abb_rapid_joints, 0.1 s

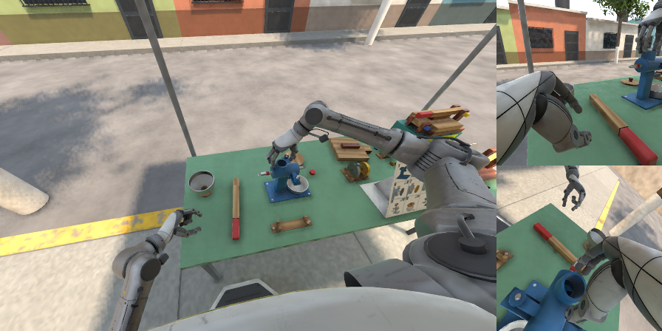R joints 44 63 -44 110 98 -70 -46, 571 -255 235, 2 -6 -100, -2 100 -6, 64, tips 12 11 134, 25 91 136, 7 91 135, -11 43 71. L joints -21 16 -16 131 41 -44 8, 425 123 122, 17 -67 -72, -93 12 -34, 20, tips 14 -25 134, 17 -76 135, 7 -47 80, -10 -43 71. Torso joints 822. Base. Head -12 49. Camera 131 -17 758, 64 -13 -75, -20 -98 0
T_ROB_R: MoveAbsJ [43.9,63.1,-43.9,109.8,97.6,-69.6,-45.6], vmax, fine, tool0;
T_ROB_R: g_MoveTo 63.8;
T_ROB_R: Set_thumb [12.1,10.8,134.0];
T_ROB_R: Set_index [25.4,90.8,135.5];
T_ROB_R: Set_middle [6.6,90.7,135.3];
T_ROB_R: Set_ring [-10.6,43.5,70.7];
T_ROB_L: MoveAbsJ [-20.9,15.8,-16.5,130.7,41.2,-44.3,8.0], vmax, fine, tool0;
T_ROB_L: g_MoveTo 19.7;
T_ROB_L: Set_thumb [14.4,-25.3,133.9];
T_ROB_L: Set_index [16.6,-75.7,135.2];
T_ROB_L: Set_middle [7.1,-46.7,79.6];
T_ROB_L: Set_ring [-10.5,-43.4,71.0];
Set_torso [821.8];
Set_base [0.0,0.0,0.0];
Set_head [-11.5,48.8];

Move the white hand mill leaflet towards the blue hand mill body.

T_ROB_R: MoveAbsJ [41.5,69.6,-40.9,113.9,102.1,-67.4,-44.4], vmax, fine, tool0;
T_ROB_R: g_MoveTo 63.5;
T_ROB_R: Set_thumb [12.3,10.4,134.1];
T_ROB_R: Set_index [25.4,90.6,135.5];
T_ROB_R: Set_middle [6.5,91.7,135.3];
T_ROB_R: Set_ring [-10.6,43.4,71.1];
T_ROB_L: MoveAbsJ [-21.0,15.8,-16.5,131.0,41.0,-44.5,8.1], vmax, fine, tool0;
T_ROB_L: g_MoveTo 19.9;
T_ROB_L: Set_index [16.5,-75.3,135.2];
T_ROB_L: Set_middle [7.1,-46.6,79.6];
T_ROB_L: Set_ring [-10.5,-43.5,70.7];
Set_torso [820.6];
